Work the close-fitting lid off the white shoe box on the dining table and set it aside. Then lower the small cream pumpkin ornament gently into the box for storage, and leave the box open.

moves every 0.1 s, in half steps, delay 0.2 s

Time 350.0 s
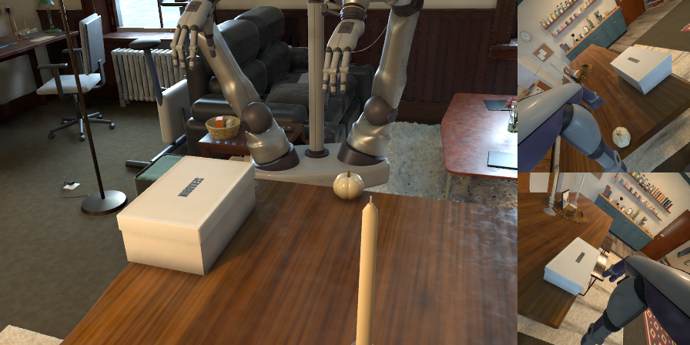C526 R458583586501600500457500410105t516488636i528615637m505616638r482616634 L545598565500600501544499590106t517512636i528385637m505384638r482384634

hold
Lt508496501i500496499m500499500
Lt540471501i501489495m500488499r500496499
Lt563438485i503473485m500473494r498484494
Lt555411463i504465476m500458482r497470485
Lt512404448i504469474m500460477r497470483
Lt485432459m500476484r497473480
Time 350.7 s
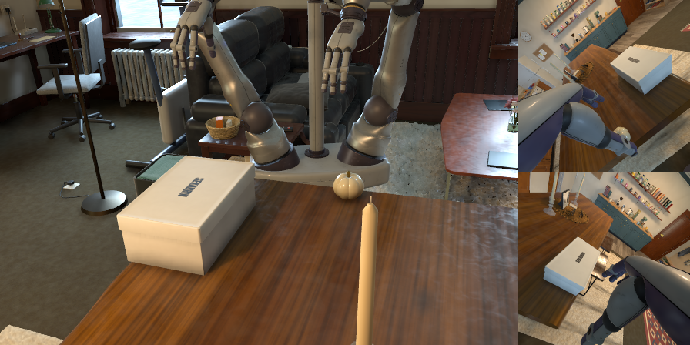C526 R458583586501600500457500410105t516488636i528615637m505616638r482616634 L545598565500600501543499590098t556486636i530373632m506372637r482379632

Lt478465478m500488488r498485487
Lt487490495r499491491
Lt491496499i500499499m500497496r500496496
R498502496502500498500t500501500i500499500m500499500r500499500 L496502497502498502500
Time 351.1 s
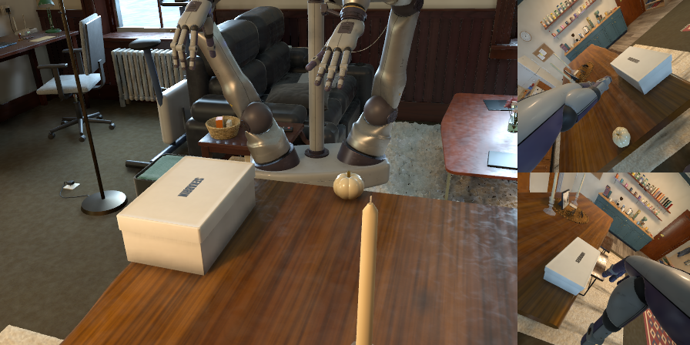C526 R458583586501600500457500410105t516488636i528615637m506616638r482616634 L545598565500600501543499590037t569391584i533342607m506333615r478343610

R491504493505500493500 L489502491505496507500
R480508486508498487500t500503501i500497501m500497500r500497500 L480506484508494515500r500499499
R471514478511494478500t500503501m500499500r500499500 L469508476513490521500t501499499r500500499
R462518471509490473500t500505501i499495501m500495500r500495500 L460512469516486526500t501499499r500501500
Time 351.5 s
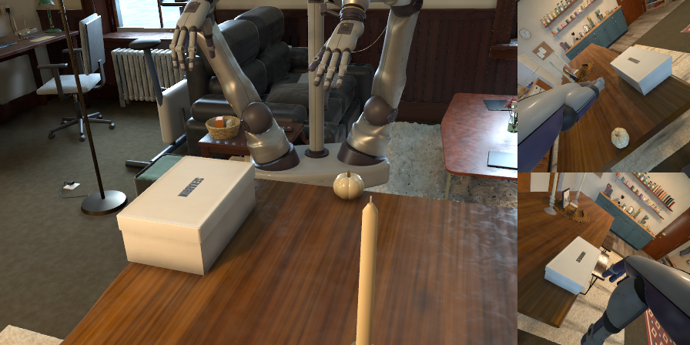C526 R457583585503600502457503410105t516489636i528614637m506615638r482615634 L544598564497600503542499591035t560387583i533341606m505330611r478339606

R457520467500488470500t500505500m500495500r500495500 L458514469516484528500
R453520468492486471500t500505500m500495500 L458512469518486528500
R451524466486486474500t500504500i500497499m500495500r500495500 L453514468518486530500r500499500
R452522470479486479500t500505500i500496499m500495500r500495500 L455514467518484530500
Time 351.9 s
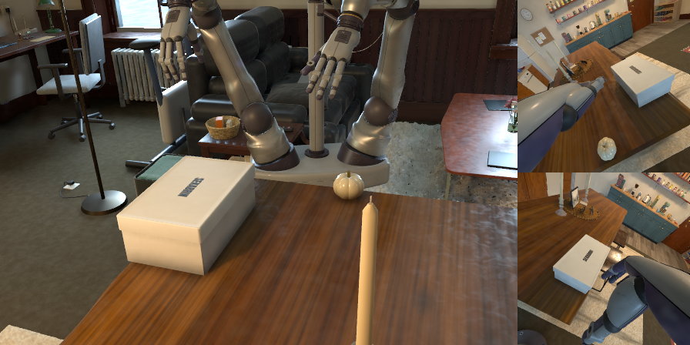C526 R452586581519598508464515408101t517493637i528610639m506612638r483612634 L537600560482598511535496593034t562386582i533341606m506330611r478340606

R454522470474486483500t500505500m500495500r500495500 L456514469518484530500
R456522471472490487500t500505500i500495500m500495500r500495500 L458516469516486528500
R458522473468492490500t500505500i499494500m500495500r500495500 L456516469516484528500r500500499
R460522475467494492500t500504500i499494500m500495500r500495500 L456514469518484528500r500501500
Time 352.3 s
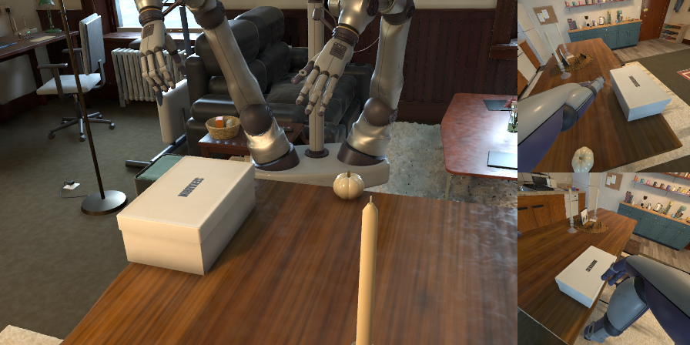C526 R442590572538592498479506402088t517500637i527605638m506605638r483605634 L525603552457587522525488596034t561386582i533341606m506330611r478339606

R460524473467496494500t500505500i499494500m500495500r500495500 L456514469518486530500
R462526471465500494500t500504500i499494500m500495500r500495500 L456516469518484530500
R466528470463504497500t500505500i499494500m500495500r500495500 L456516471516484530500
R469536466465506496500t500504500i499495500m500495500r500495500 L454518472516484530500r500499500
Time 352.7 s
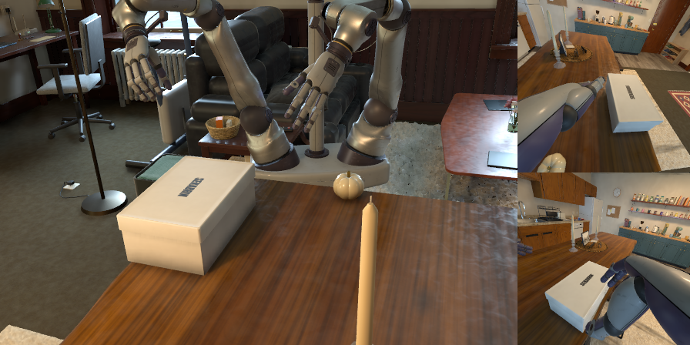C526 R433595565545587478484484403076t517505637i527598638m505599638r484599634 L514606546437573527517480596034t561386582i533341606m506330611r478340606

R475544461467508496500t500504500i499495500m500495500r500495500 L456518471518484528500
R480556454469512494500t500504500i499495500m500495500r500495500 L454516472518486528500
R487566447473516491500t500504500i500495500m500495500r500495500 L454516472518486530500
R490576441477518491500t500504500i500495500m500495500r500495500 L454518470518484530500r500500499
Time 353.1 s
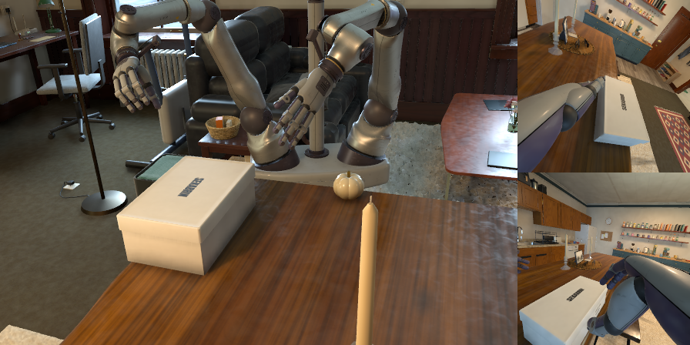C526 R427601558546578457480462410066t517510637i526592638m505593638r484593634 L505608540421556526512472595034t561386582i533341606m506330611r478339606

R494576440481520492500t500504500i500495500m500495500r500495500 L456518471518484528500r500501500
R496578438485524494500t500504500i500495500m500495500r500495500 L454518472518484528500
R498570442491524495500t500504500i500495500m500495500r500495500 L454516474516486528500
R500554456496518497500t500504500m500495500r500495500 L463512481513488524500
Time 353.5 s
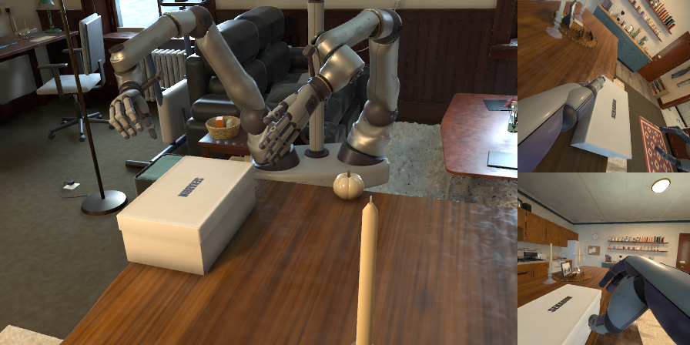C526 R424617543543564436465446423054t517515637i526585638m506586638r485586634 L493611533408531522508460591034t561386582i533341606m505330611r478340606

R502536469498512498500t500504500 L476510485510492517500
R502518484500506500500t500504500i500499500 L487506494505496509500
Ri500498500m500499500 L496502497
Rt500509498i500494499m500497499 L500498500500498500500
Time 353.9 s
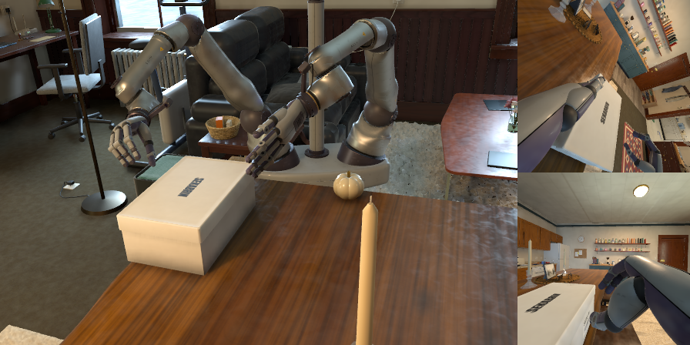C526 R423629533535560428453444431044t517520637i525580638m506580638r486580634 L484613528402513516508452587034t561386582i533341606m506330611r478340606

Rt500502500i500499500m500499500
Ri500502500m500501500
R500500500
R501508496m500501500 L496508499
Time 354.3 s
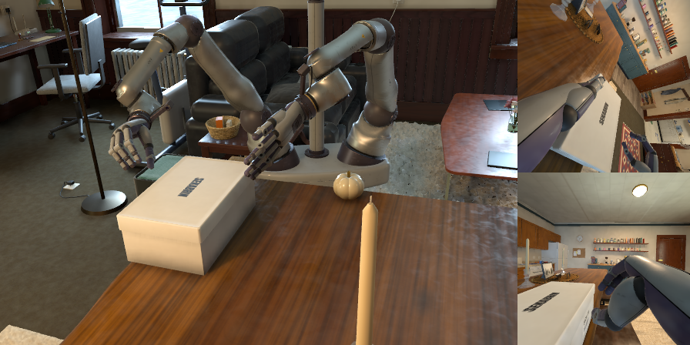C526 R423630532534560428453444431034t517526636i525576637m506578637r486580634 L484614528402511515508451587034t561386582i533341606m506330611r478340606

R502522488t500499500 L491518493
R505542475 L484534486
R509560464 L477550479
R515562462 L469552482
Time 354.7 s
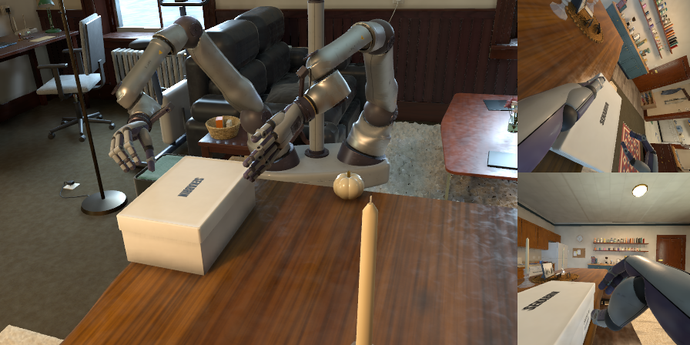C526 R423632531534560428453444431039t517524637i525580638m506580638r486580634 L483615527402511515508451587034t561386582i533341606m505330611r478340606

R524548467 L464542491
R527526476 L466522500
R522512485r500501500 L469510506
R517502494498500500500 L475500507m500502503
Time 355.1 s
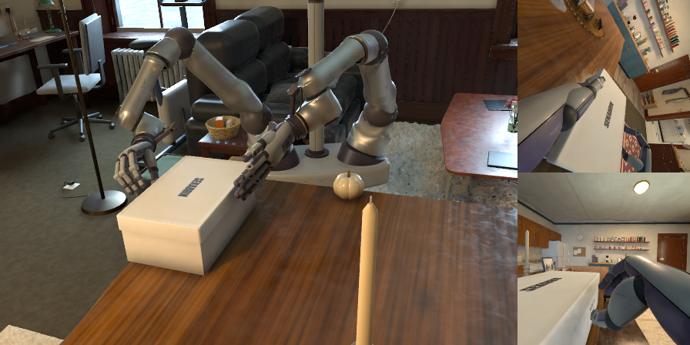C526 R427643523534560428453445431040t517523637i525580638m506580638r486580634 L476625524402511515508451587034t561386582i533341606m506330611r478340606

R516500496496500501500t501499500i500501500m500501500 L477500509m500502503r500499499
R516498496494498503500t502497500i500502500m500502500r500501500 L481500511m500503504r500501503
R514498496491496505500i500501500m500501500 L483498510m500505506
R512498496487496506500t502494500i500502500m500503500r500503500 Lr501504506
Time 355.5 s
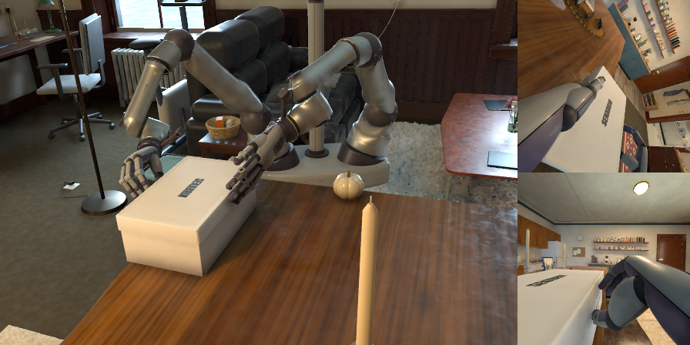C526 R430645521533560427452444432039t515524637i525581638m506580638r486581634 L472627524402513513505452588036t561386582i533341606m505326606r477337602

R510498499487496506500t503495501i500500501m500501500r500501500 L487500508m500508510r500503505
R510498499487494506500t503493501i500502500m500503500r500503500 L487498508m500506508r500504505
R508498499489494507500t504493501 Lm500507508r501504505
R506494499495492509500i500501500 L487492508m500508510r501505506
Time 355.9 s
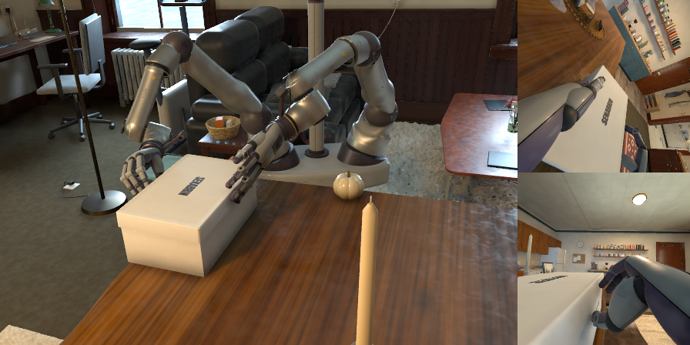C526 R430644521531555422455436437045t514521636i525584638m505583638r485583634 L472626524402514511504453588036t561386582i533341606m506325603r477336601

R504490498504486512500t505494500 L489484507m500509511r501507509
R504482498513482510500i500499500 L489476507m500510512
R504478499521482509500t503498500 L489472506m500511513r501507509
R506472501529486502500t499502500i500496500 L487472508m500512514r501509511
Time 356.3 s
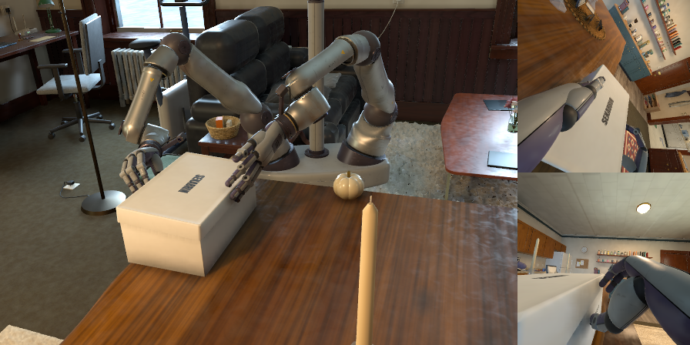C526 R430642521531554422462431438053t517516637i526587638m505584638r485585634 L472625525402514512504452588036t561386582i533341606m505324603r477336601

R508470499533490494500t498504500i500495500 L485474508m500512514r501509511
R510466499537494489500 L485474508m500512515r501510511
R510464497537496489500i500495500 L483474508m500512515r501510511
R509462495537496489500t499501500 L483474510r501510511
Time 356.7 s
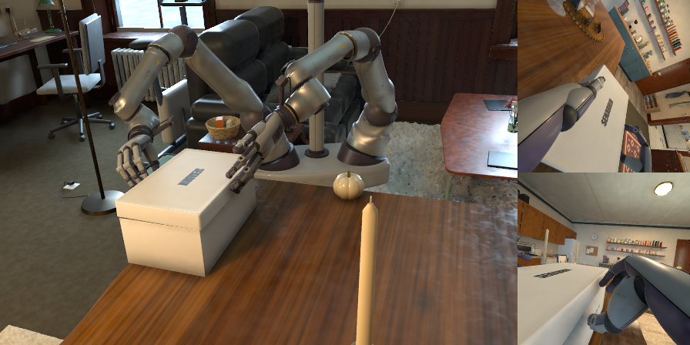C526 R429638522537566434468442425054t519515637i526587638m506584638r485585634 L472620524402514511503452588036t561386582i533341606m505326605r477337602

R511462494537496489500t499501500 L483476508m500513515
R513464494535502487500 L483476508m500514516r501509510
R516470496528510486500 L483478510r501509510
R518476496521512489500i500499500 L483482510m500512513r501509510
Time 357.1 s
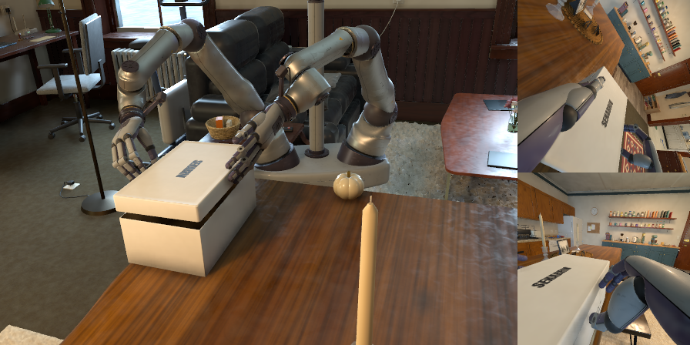C526 R429630523545578456464471411049t517518637i525583638m505584638r485585634 L472614524402514510502452588035t561386582i533341606m505328608r478339605

R520486495513510494500 L483490508m500513514
R518494496507504495500 L481496509m500512512r501507508
Rt504499500 Lm500513513r501507508
Rt505499500
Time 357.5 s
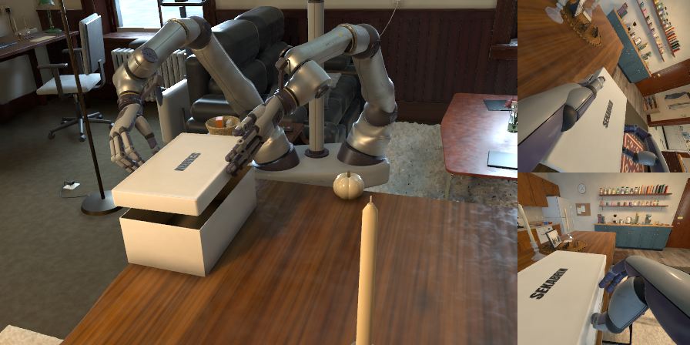C526 R430625523547581464453488413048t513519637i525584638m506584638r485585634 L472610524402515510502453588034t561386582i533341606m505329610r478341607

Rt506499501 Lr501507507
Rt507499501 Lm500514514
R523500493502498500500 L491500507
R536500485502498502500t508498500i500499500 L504500499
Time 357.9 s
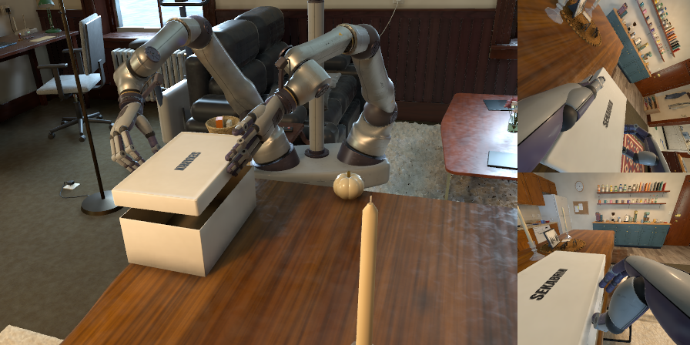C526 R430624523547581464452489413048t513519636i525584638m506584638r485585634 L472610524402515510502453588034t561386582i533341606m505329610r478340607

R561500474505498505500t509498500 L529500488m500515514
R584500463507500509500 L551502477507512507500
R607498454508500513500t509499501 L573500468509512505500m500515514
R614496449508500515500t510499501 L578500464509512505500m500516515
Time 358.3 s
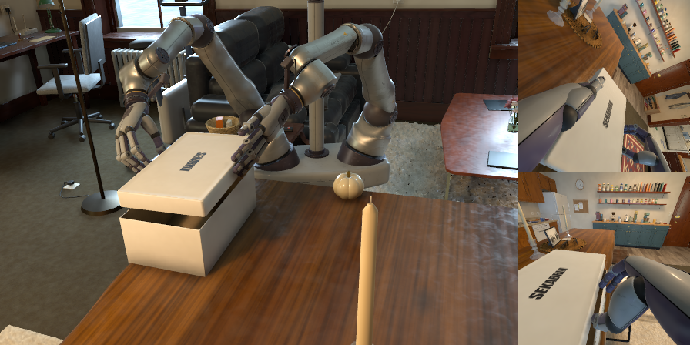C526 R435625521545583466452490413049t513519636i525584638m506584638r485585634 L477609522402515510502453588034t561386582i533341606m505330610r478340607

R620496446508500515500 L584498463
R618496446506502513500t511499500 L582500463507510507500
R620496446506502513500 L582500463509510507500m500516516r501506506
R620496446506500513500i500501500 L582502463
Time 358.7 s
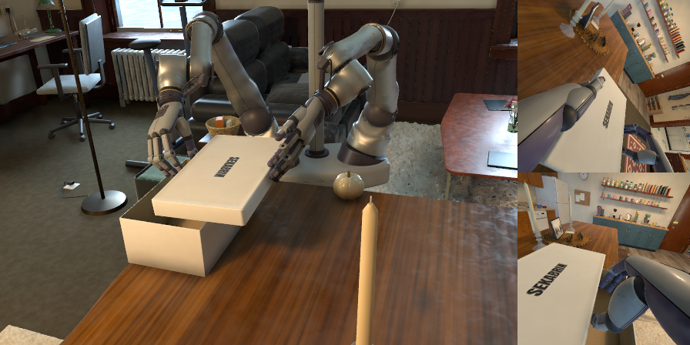C526 R452624513535589471452490413049t514518637i525583638m505584638r485585634 L495609513402515511502451587033t561386582i533341606m506330611r478341607

R614504449506500513500t512499500 L576510466507512507500
R614516449506500513500t512500500 L576522466509512507500m500515515r501505506
R605536452504500512500 L569540469509512507500m500514515r501504506
R593554458503500510500t512500500i500502500 L557558474
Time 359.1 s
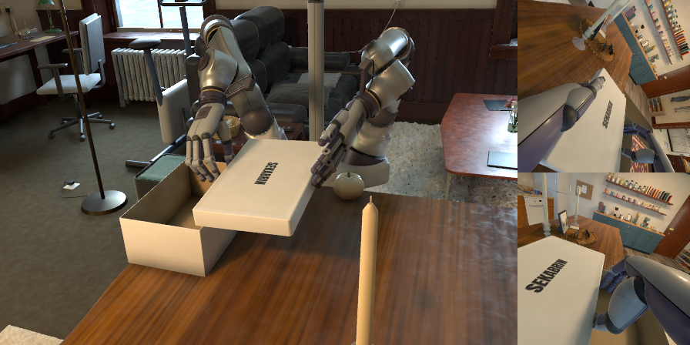C526 R474624503524594476451490413049t514518637i525583638m506584638r485585634 L516608503402516510501449586033t561386582i533341606m506330611r478341607

R580568465503500508500t512500500 L544574480507510507500
R567580471503500506500t512500501 L532584486507510507500m500516516
R557584476502502504500t513500501i500502501 L523588491m500517517r501504505
R555588477501502504500 L521592493
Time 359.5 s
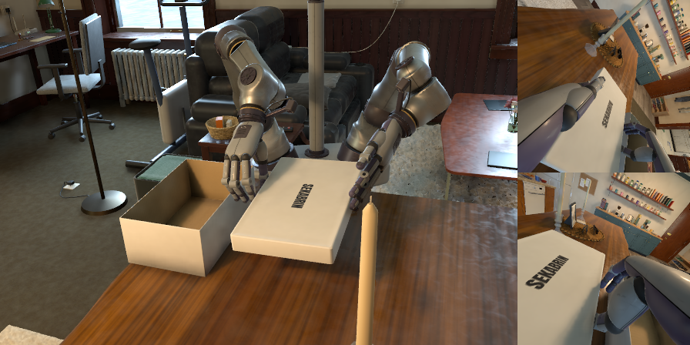C526 R494636494513597481452489413049t515518636i525583638m506584638r485585634 L536620493402517511501447585034t561386582i533341606m506329610r478340607

R548580480501500504500t513501500i500503501 L514584496507510509500m500515515
R534564485500500502500 L500568502r501504504
R523548491 L495550507507512507500
R512530496t513501500i500503500 L493534507m500515515r501504504
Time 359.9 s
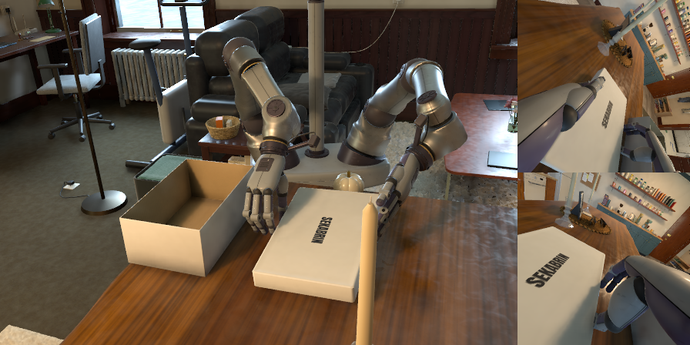C526 R503654490509598483452489413050t516517637i525583638m505584638r485585634 L544638489402517511501447585034t561386582i533341606m506330611r478340607

R498514500 L501518504r501504504
R486504504500502500500 L516508500m500514513
R480496505t510502499i500500499 L526498497m500513512r500501501
R481492507t506503499i500498499 L528494494m500510509r500498497
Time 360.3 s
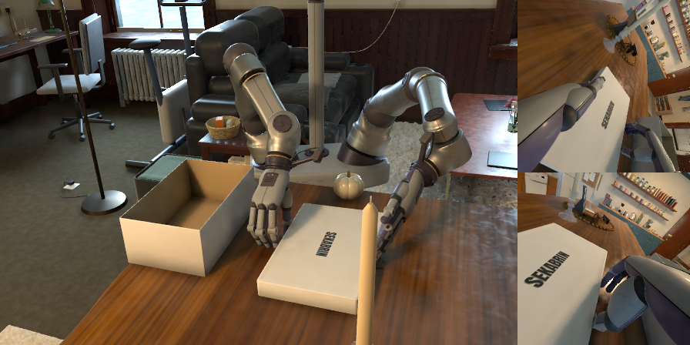C526 R504661490508598483452489413051t517517637i526585638m505584638r485585634 L546645488402516513502446584033t561386582i533341606m505330612r478340607

R484492504i500498500 L521496493r500497496
Rt498501500 Lm500497497r500497497
Rt491499500 Lm500490491
Rt490499500 Lm500488489
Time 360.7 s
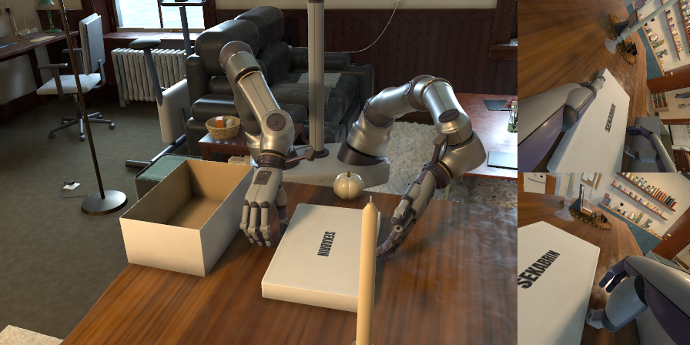C526 R500660491508598483452489413048t527520636i526585638m505584638r485585634 L552645487402514516506444583027t561386582i533341606m506344625r478341608

R500500500t492498500m500501500r500501500 Lm500491491
R499494506t497498500i500501500r500502500 L502492504m500495494r500499499
R496486517t499499500r500501500 L505480505498500500500m500498497
R500470532500500502500t499495500i500505500m500505500r500505500 L508458513496502501500m500498498
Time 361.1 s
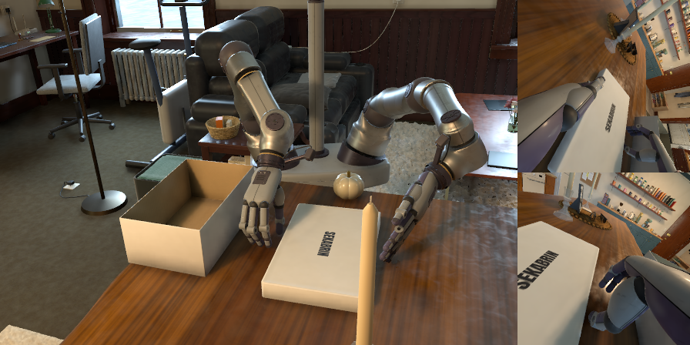C526 R499660491508598483452489413049t518519636i525584638m506585638r485585634 L552645487402513517507444583033t561386582i533341606m505332614r478339606

R506456550503500506500t500499500i500501500m500501500r500501500 L513438521494504501500m500500499
R530454561503500506500t500494500i500505500m500505500r500505500 L519422534494506501500
R557464565503502506500t500499500i500501500m500502500r500501500 L518422548496508501500m500501501
R575470565503502506500t500494500i501505500m500505500r500505500 L520428562500512500500
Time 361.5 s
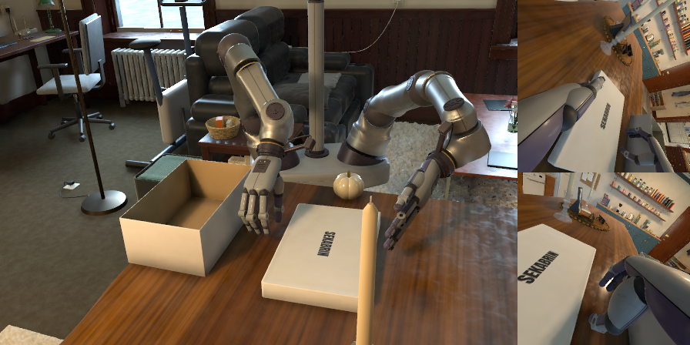C526 R500654498506598483452488413056t517516637i526587638m505588638r485588634 L554636489402513518508447584034t561386582i533341606m505329610r478339605

R583472564503500506500t500496500i500502500r500503500 L520440576506516499500
R583472564503500506500t500495500i500505500m500505500r500505500 L518448578508516499500
R583472566503500506500t500496500i500502500r500502500 L518454574506516499500
R581474562503500506500t500496500i501505500m500504500r500505500 L513466557504512499500
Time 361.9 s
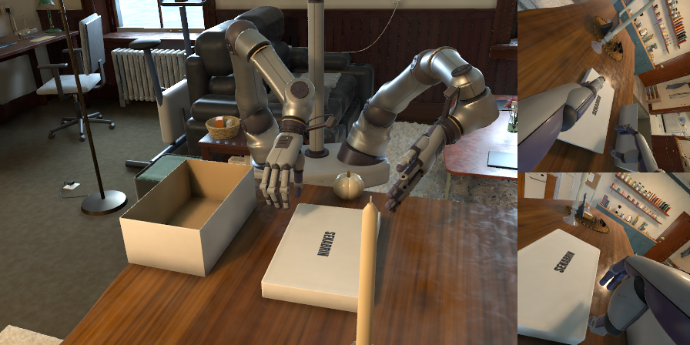C526 R514647512502599484452487413064t517511637i526591638m506592638r485592634 L558621502404513525515446583033t561386582i533341606m506330611r478339605

R583474564503500506500t500495500m500503500r500502500 L509476541502508500500
R581474562505502505500t500496500i501506500m500504500r500505500 L505488522502506500500
R583476564505502505500t500495500r500502500
R579488562503500506500t500496500i500505500m500505500r500505500
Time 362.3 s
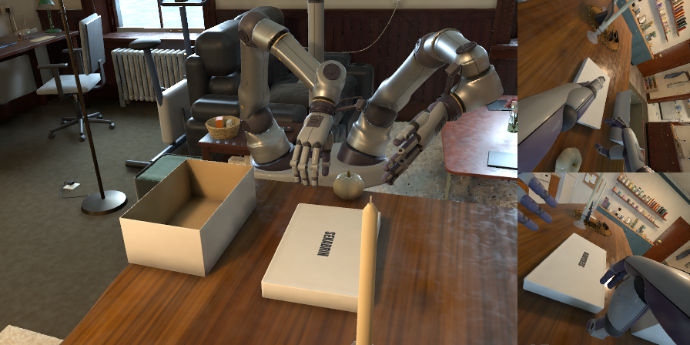C526 R531641526498599485452486413073t517506637i527596638m506597638r484597634 L562613516407512534521444580033t561386582i533341606m505330611r478339605

R573502563t500491500i501508500m500509500r499510500
R557514553502500504500t500491500i501509500m500510500r499511500
R535512536
R518508518
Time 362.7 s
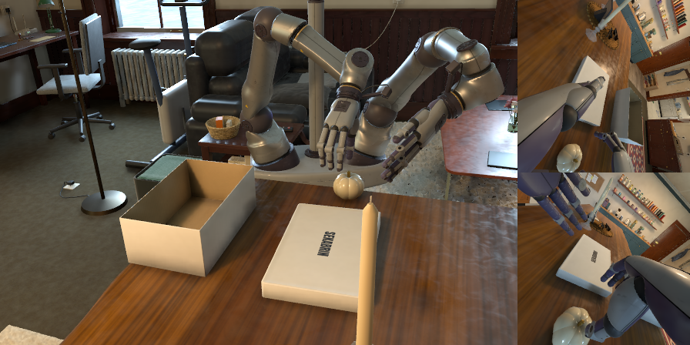C526 R548639540494599487452486413086t516500637i527602638m505603638r484602634 L562612517407512535523443579033t561386582i533341606m506330611r478339605

hold
hold
R500502500
R500514498
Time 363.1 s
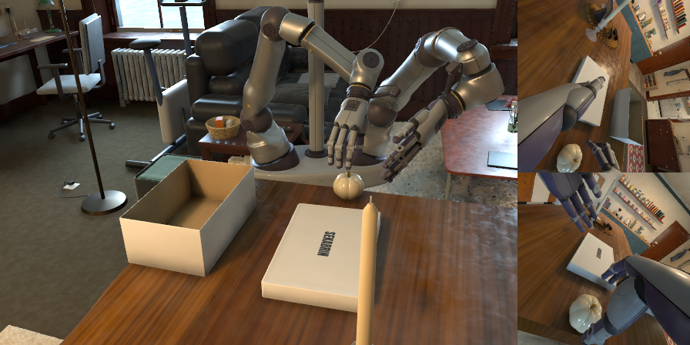C526 R552641545493599488452486413100t516493637i528609638m506610638r483610634 L562612517407512535523443579033t561386582i533341606m505330611r478339605

R498528498
R498544498
R498554498t500502500i500499500m500499500r500498500
R496558497t500505501
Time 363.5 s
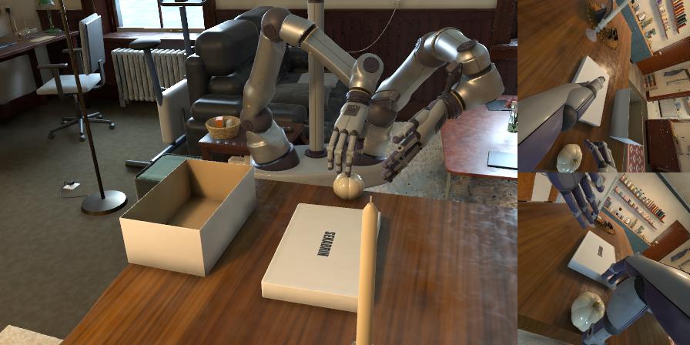C526 R552644545493599488452486413100t516493637i528609638m506610638r483610634 L562612517407512535523443579033t561386582i533341606m505330611r478339605

R496552499t500503500i500499500m500498500
R498542498t500502500m500499500r500497500
R498530498t500506501i500497501m500498500
R500514500t499500500i500499500m500499500
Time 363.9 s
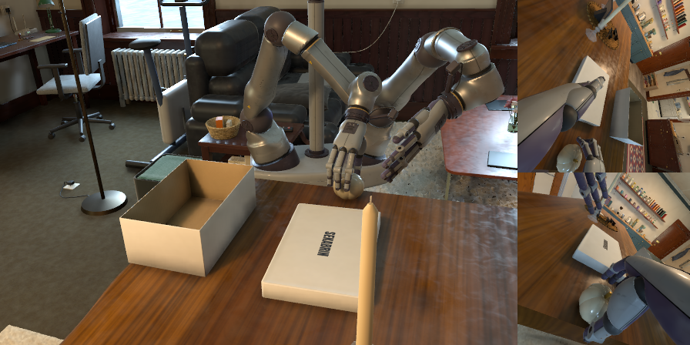C526 R552656544493599488452486413095t517497637i528608638m506608638r483608634 L562612517407512535523443579033t561386582i533341606m506330611r478339605

Rt500505500i500498500m500498500
R500500500t500497499i500501499
Rt500499500i500501500r500497500
Rt500505500i500497500m500497500r500495500
Rt500504500m500495500
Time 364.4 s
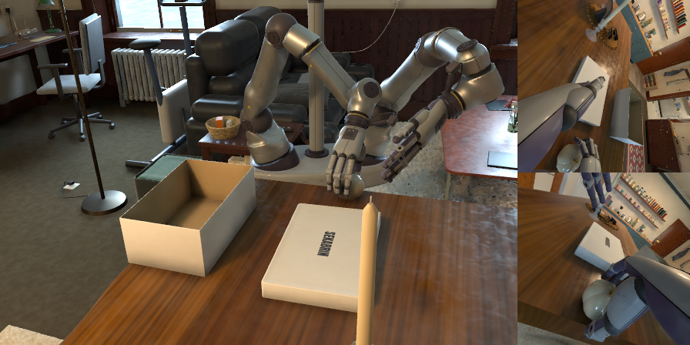C526 R551659544493599488452486413090t516500637i528606638m505606638r483606634 L562612517407512535523443579033t561386582i533341606m506330611r478339605

Rm500495500r500495500
Rt500503500i500497500m500495500r500495500
Rt500504500i500497500m500495500r500495500
Ri500497500m500495500r500495500
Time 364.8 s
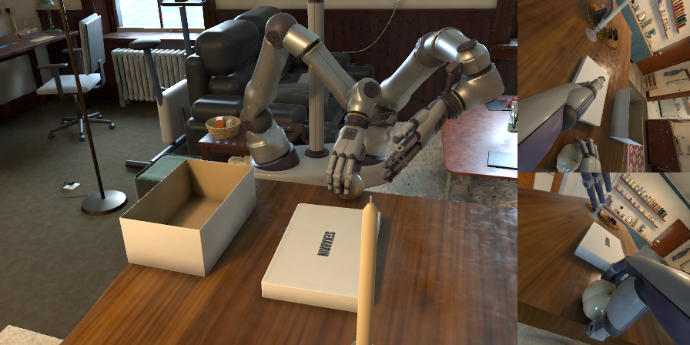C526 R551659544493599488452486413082t516503637i527603638m505601638r484600634 L562612517407512535523443579033t561386582i533341606m506330611r478339605

Rt500503500i500497500m500495500r500495500
Rt500503500i500497500m500495500r500495500
Rt500503500i500497500m500495500r500495500
Rt500499500i500497500m500499500r500495500
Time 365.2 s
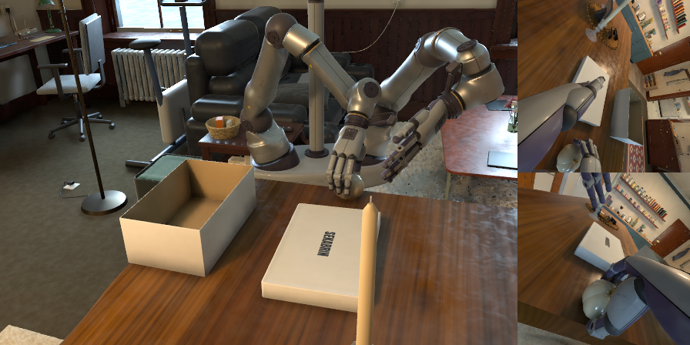C526 R551659544493599488452486413074t517507637i527599638m505595638r484594634 L562612517407512535523443579033t561386582i533341606m505330611r478339605

Ri500497500m500501500r500495500
Ri500497500r500495500
Ri500497500r500495500
Ri500497500r500495500
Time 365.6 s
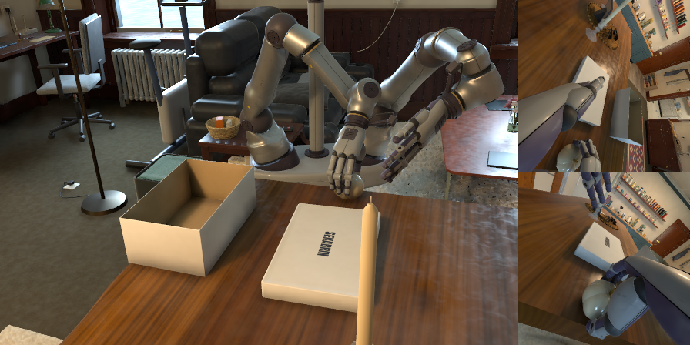C526 R551659544493599488452486413072t517506637i527596638m506595638r485588634 L562612517407512535523443579033t561386582i533341606m506330611r478339605

Rt500503500i500500499m500499500r500505500
Rt500509500i500498500m500497500
Rt500515500i500495500m500495500
Ri500493500m500495499
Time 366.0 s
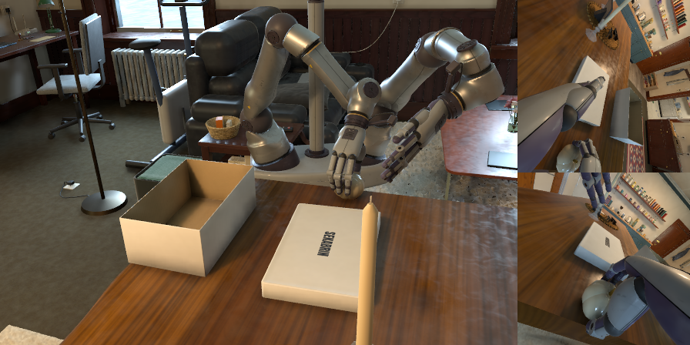C526 R551659544493599488452486413071t517507637i526594638m506595638r485587634 L562612517407512535523443579033t561386582i533341606m505330611r478339605

Rt501514499i499491500m500493499r500498500
Rt501514499
hold
Rr500498500
R500498500
R494488499
R487472496
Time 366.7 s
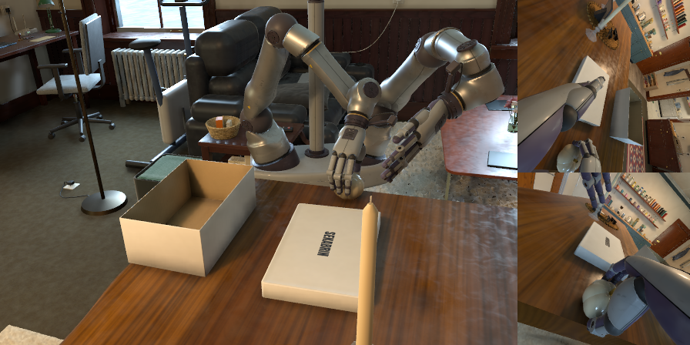C526 R551659544493599488452486413068t517509637i526593638m505594638r485588634 L562612517407512535523443579033t561386582i533341606m505330611r478339605

R477446491r500501500
R466424488
R458412487
R454408486
